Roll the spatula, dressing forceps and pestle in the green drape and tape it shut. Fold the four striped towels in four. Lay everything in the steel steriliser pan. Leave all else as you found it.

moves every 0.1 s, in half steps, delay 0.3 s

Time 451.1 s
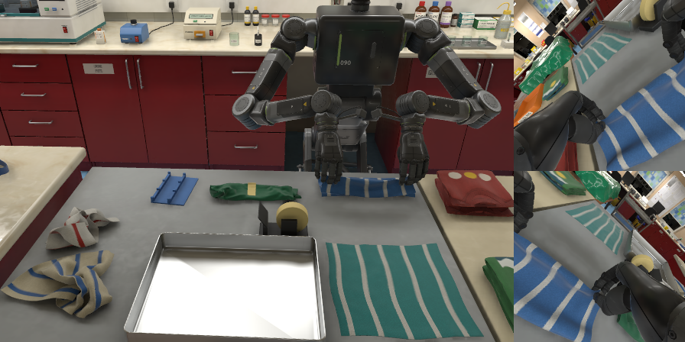C530 R558666524500600499503499400000t515545622i524555625m504555624r488550622l472553609e496642594 L609666522500600499509501600000t516454622i521443625m503444624r488448622l472446609e682635580

R500494504 L500492504
R500490507 L499488506
R501484510 L499482509
R501480514 L500478512
R501476519 L503474515
R501474522502500501500 L501472519
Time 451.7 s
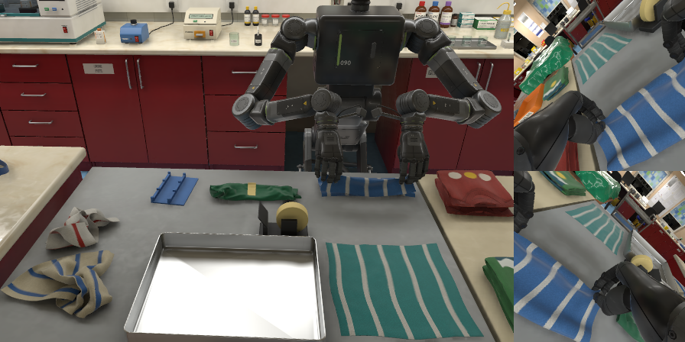C530 R558665524500600499503499400000t515545622i524555625m504555624r488550622l472553609e496642594 L609665523500600499510501600000t516454622i521443625m503444624r488448622l472446609e683634580

R500474523 L501474522503500499500
R500478523503500499500 L500478523
R500482528l500499500 L502482524503500499500
R502486529503500499500 L503486527503500499500
R501488531504500500500 L501488531504500500500
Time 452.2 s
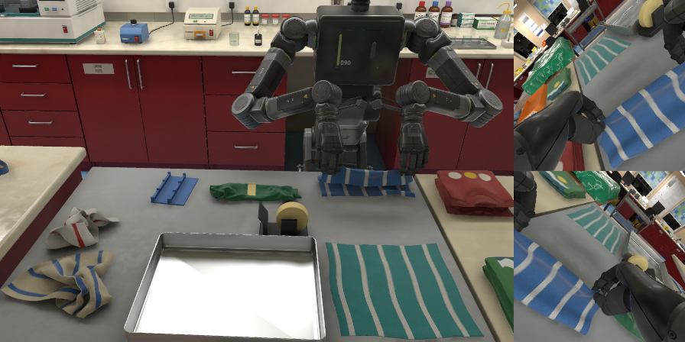C530 R558659529500600500503500400000t515545622i524555625m504555624r488550622l472553609e496641593 L609659527500600500509500600000t516454622i521443625m503444624r488448622l472446609e683633579

R503490532504500500500 L502490533504500500500e505496499
R502492533504500500500 L502492533504500500500e505496499
R501494535505500499500 L502494533505500499500e504498500
R502494533505500499500 L501496535
R502498533504500500500 L502500533505500499500
